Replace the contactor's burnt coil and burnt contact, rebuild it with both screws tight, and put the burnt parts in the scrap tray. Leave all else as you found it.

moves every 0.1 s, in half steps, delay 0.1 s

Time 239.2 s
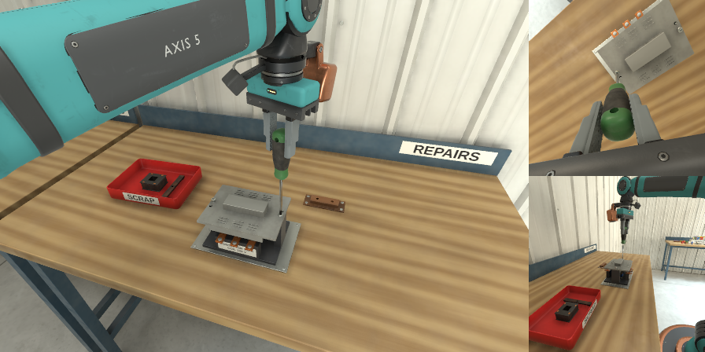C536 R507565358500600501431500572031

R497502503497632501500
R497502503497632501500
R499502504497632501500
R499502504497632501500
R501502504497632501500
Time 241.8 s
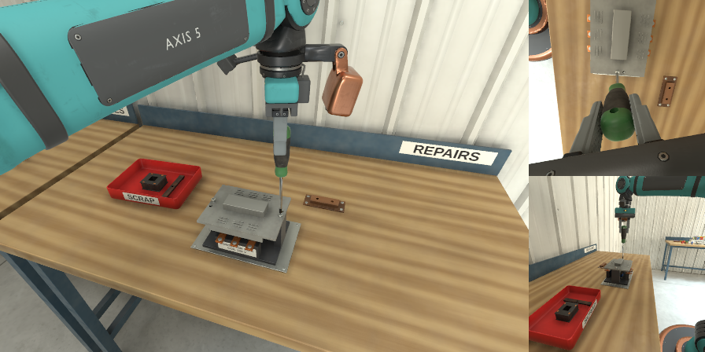C536 R506563358500600500490500600031

R502496494500370500500
R502496494500370500500
R504496495500370500500
R504498495500370500500
R503498497500370500500
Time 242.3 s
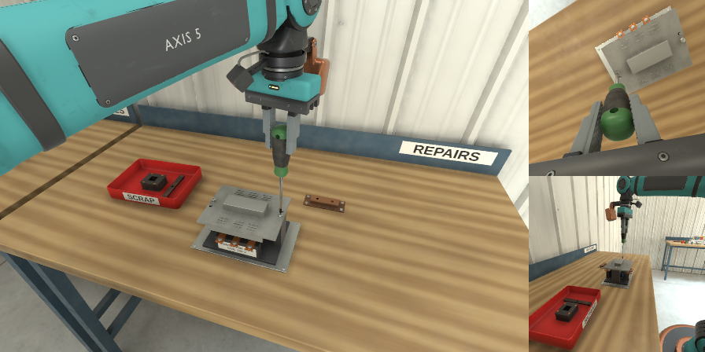C536 R507563357500600500410500544031

R503498499500370500500
R504498499500372500500
R504498499500372500500
R504496501500370500500
R501496503499370502500
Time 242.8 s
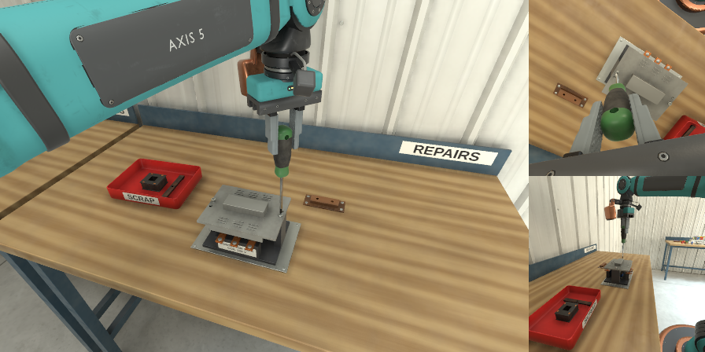C536 R508564357500600500415500447031

R501496503499370502500
R501498503500370500500
R499498504500374500500
R497504503500408500500
R497512501
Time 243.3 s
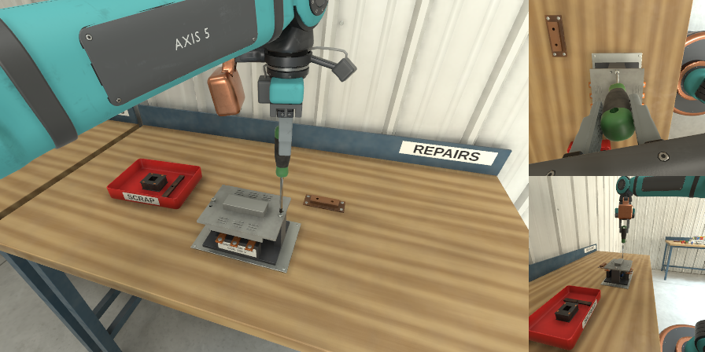C536 R509563358500600500501500400031

R499512497500522500500
R500506494500578500500
R498504493500616500500
R496502492500628500500
R496502494498630499500
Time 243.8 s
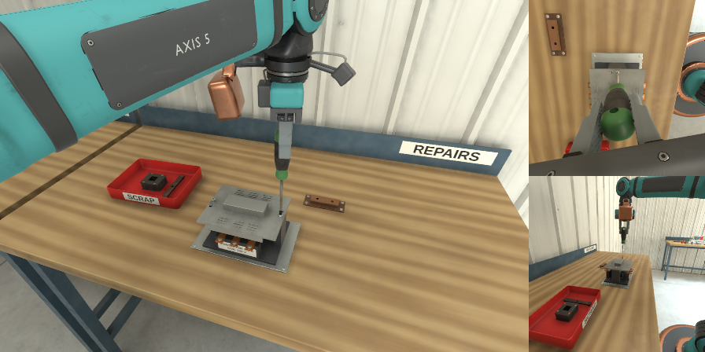C536 R509565358500600500483500401031

R496502494498632499500
R496502494498632499500
R494502494500632500500
R493502496500632500500
R492502497498632499500
